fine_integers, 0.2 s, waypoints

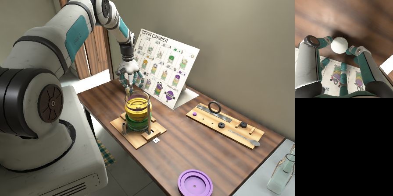R 472 556 791, 0 0 -100, 31 95 0, 70, tips 0 -59 147, 20 -5 147, 23 31 147, -19 26 146, -50 -17 147. Base. Camera 133 -368 1384, 35 74 -57, 89 -45 -3
47243,55646,79144,-4920,-31019,18,7010,0,-5853,14682,1968,-517,14688,2274,3082,14667,-1931,2592,14630,-5030,-1656,14675,0,0,0

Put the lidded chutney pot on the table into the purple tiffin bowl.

47224,55624,79159,-4921,-31017,32,6899,0,-5612,14675,1937,-751,14689,2297,3095,14669,-1947,2595,14626,-5005,-1681,14669,3,-2,1
